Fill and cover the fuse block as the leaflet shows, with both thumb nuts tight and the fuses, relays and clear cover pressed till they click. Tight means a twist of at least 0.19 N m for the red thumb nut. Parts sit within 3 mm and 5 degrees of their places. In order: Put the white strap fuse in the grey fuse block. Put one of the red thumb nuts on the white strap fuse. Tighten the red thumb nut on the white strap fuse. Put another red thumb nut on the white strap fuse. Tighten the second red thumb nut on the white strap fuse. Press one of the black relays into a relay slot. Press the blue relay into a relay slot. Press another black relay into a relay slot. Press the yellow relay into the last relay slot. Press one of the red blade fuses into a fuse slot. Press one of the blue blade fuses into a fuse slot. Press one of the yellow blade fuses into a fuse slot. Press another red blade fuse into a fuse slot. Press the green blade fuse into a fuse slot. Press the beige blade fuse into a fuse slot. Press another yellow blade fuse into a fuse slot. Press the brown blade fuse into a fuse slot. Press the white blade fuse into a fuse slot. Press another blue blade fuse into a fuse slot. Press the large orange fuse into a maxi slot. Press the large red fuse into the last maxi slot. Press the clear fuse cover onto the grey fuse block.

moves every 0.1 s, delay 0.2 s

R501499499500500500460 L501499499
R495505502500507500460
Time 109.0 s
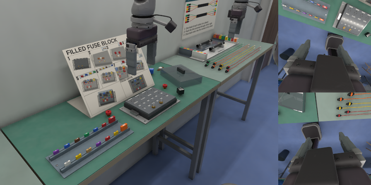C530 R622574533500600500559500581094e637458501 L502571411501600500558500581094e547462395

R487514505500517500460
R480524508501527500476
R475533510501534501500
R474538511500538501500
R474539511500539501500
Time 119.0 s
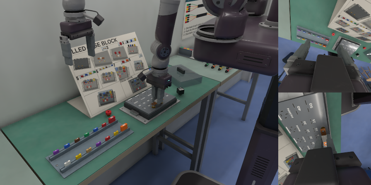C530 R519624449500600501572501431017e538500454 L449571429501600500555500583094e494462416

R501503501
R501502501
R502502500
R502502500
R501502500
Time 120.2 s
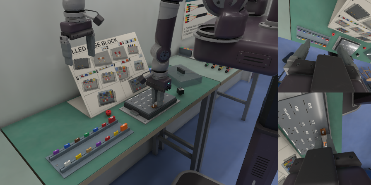C530 R519627449500600501572500431017e537503454 L449571429501600500555500583094e494462416

hold
R501497500 L503501501500500500460
R501488500 L507512504500500501460
R503479503499500500500 L512525507500499501460
R511480515 L516537510500498501478
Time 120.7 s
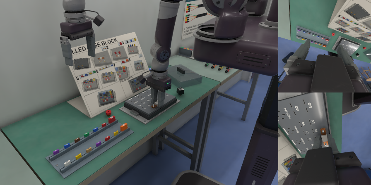C530 R519626449500600501573500431026e537503454 L449572430501600500555500583079e494462416

R518485527 L518546511
R524489536 L518549512500499500500
R528491541 L518550511501498500500
R529492542e497489532 L518550510501498501500e494520507
R529492542e495490536 L517550510
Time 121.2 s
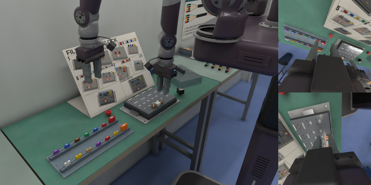C530 R527617462500600500573500431026e539493462 L458596435501600499553500585042e489474423

R529492542e501492539 L517551511500498500500
R528493542e506494541 L516549510
R529493542 L513540508501499501500
R530493543 L510530505501499501500
R529494542 L505515502
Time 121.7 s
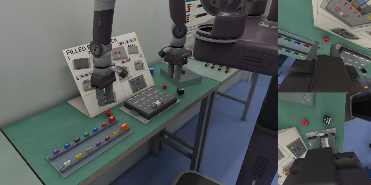C530 R542613485500600499573499431026e540487483 L466623440501600500550500586042e485497431

R529494542 L502504500
R529494542 L501500500
R529494542
R528494542
R528495542
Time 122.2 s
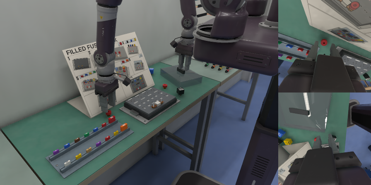C530 R557610508499600498573499431026e551484510 L468630441500600500550500587042e484504433

R528495542
R528495542
R527496542
R527498541
R522500534
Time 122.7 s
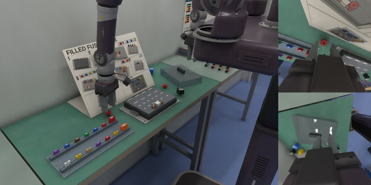C530 R573607531499600499573500431026e571481530 L468629441500600500550500587042e484505433

R516501525
R508500514
R502499506501500500500
hold
hold
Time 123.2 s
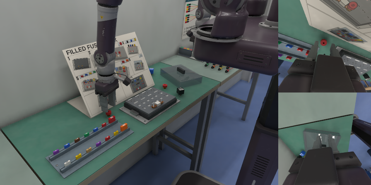C530 R582608545500600499573499431026e584482539 L468629441500600500550500587042e484505433

hold
hold
hold
L501498499
hold
hold
